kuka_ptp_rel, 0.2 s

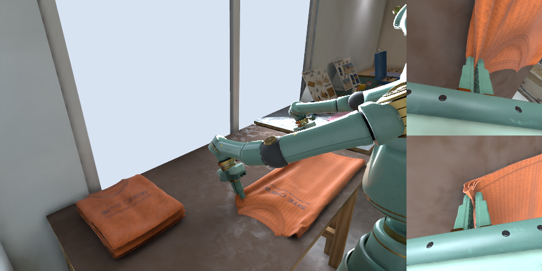R joints 63 25 -63 44 118 -134 -26, 480 -307 31, -50 0 -87, -87 0 50, 6. L joints 64 26 -67 45 121 -131 -26, 479 305 32, -50 -1 -87, -87 0 50, 4. Torso joints 361. Base. Camera -24 945 632, 68 -62 -39, -69 -73 -5

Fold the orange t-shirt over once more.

R: PTP_REL {A1 0.08, A2 -0.79, A3 0.22, A4 -1.80, A5 -1.21, A6 0.82, A7 -1.57}
R: GRIP(5.1)
L: PTP_REL {A1 0.13, A2 -0.89, A3 0.17, A4 -1.89, A5 -0.98, A6 0.60, A7 -1.39}
L: GRIP(0.0)
